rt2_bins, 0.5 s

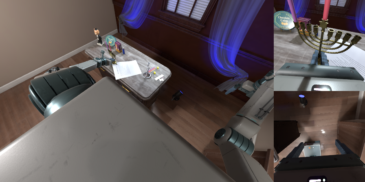R 725 -239 1084, 0 0 -100, 0 -100 0, 110. L 509 765 937, 87 17 -47, 19 -98 0, 9. Camera 104 49 1612, 37 35 -86, 68 -73 0

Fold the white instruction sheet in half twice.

0 128 128 128 128 128 128 0 123 121 127 127 128 73 254
